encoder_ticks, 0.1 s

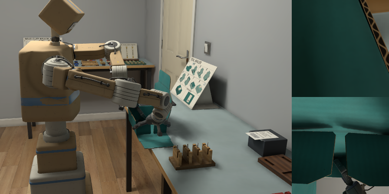R joints 84 40 -102 84 -34 29 -36, 456 -120 38, 1 77 -64, -100 2 0, 126, tips 0 -88 137, 0 85 140. L joints 98 -2 -116 97 -73 -33 98, 476 91 18, 59 6 -81, 1 100 8, 25, tips 0 23 130, 0 -19 131. Torso joints 436. Base. Camera 82 -1463 589, 24 93 -27, 97 -24 2
3005,2503,891,3001,1661,2383,1634,126,0,-88,137,0,85,140,3164,2031,729,3149,1221,1677,3160,25,0,23,130,0,-19,131,436,0,0,2048

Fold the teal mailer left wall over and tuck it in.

3005,2503,891,3000,1661,2383,1633,126,0,-86,139,0,84,140,3163,2036,731,3145,1224,1685,3150,9,0,14,127,0,-7,125,436,0,0,2048
